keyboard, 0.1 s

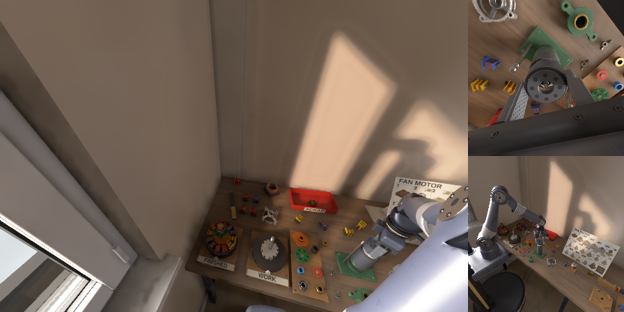R 506 590 259, 0 100 0, -71 0 -71, 57. Base. Camera 764, 0 59 81, 100 0 0

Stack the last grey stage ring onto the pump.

> f2 x10
